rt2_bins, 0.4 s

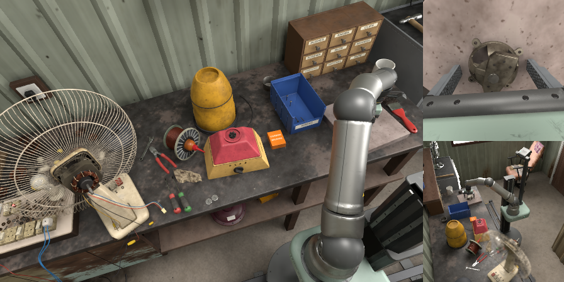R -360 -442 49, 0 0 -100, 43 91 0, 110. Camera 332 111 975, -5 -59 -81, -96 26 -13

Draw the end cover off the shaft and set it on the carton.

0 133 133 180 115 140 127 0
